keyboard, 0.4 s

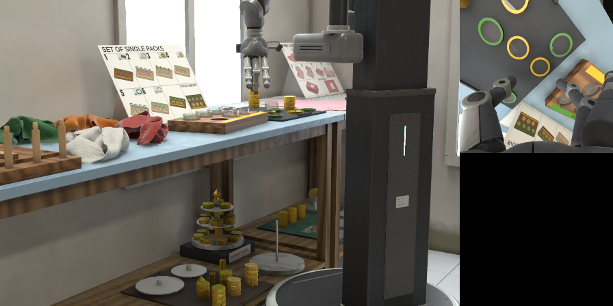R 87 162 2349, 0 100 0, 6 0 -100, 80, tips 0 -53 176, 30 125 157, 0 50 178, -30 125 156. Base. Camera 277, 0 17 99, 100 1 0

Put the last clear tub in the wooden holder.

> d30 w90 e1
